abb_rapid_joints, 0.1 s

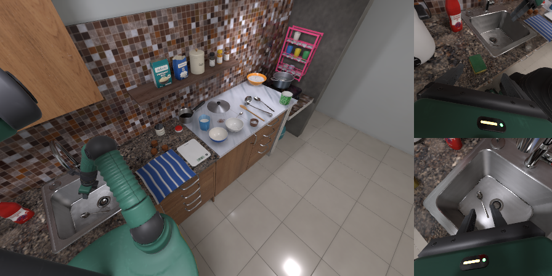R joints 6 46 23 103 17 12 -61, 567 -4 303, 29 38 -88, 79 -61 0, 40. L joints 46 37 -28 116 59 73 -158, 330 430 377, 50 -50 -71, -71 -71 0, 104. Torso joints 733. Base. Camera -224 -237 1218, 52 -44 -73, -66 -75 -2
T_ROB_R: MoveAbsJ [5.8,46.2,23.2,103.5,16.5,11.9,-60.6], vmax, fine, tool0;
T_ROB_R: g_MoveTo 40.1;
T_ROB_L: MoveAbsJ [45.9,36.7,-27.9,116.4,58.8,73.3,-157.9], vmax, fine, tool0;
T_ROB_L: g_MoveTo 104.2;
Set_torso [733.1];
Set_base [0.0,0.0,0.0];

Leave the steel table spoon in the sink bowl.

T_ROB_R: MoveAbsJ [-3.3,39.1,12.4,103.3,16.8,20.0,-50.7], vmax, fine, tool0;
T_ROB_L: MoveAbsJ [45.7,36.6,-27.9,116.5,58.8,73.2,-157.8], vmax, fine, tool0;
Set_base [0.0,0.1,0.0];
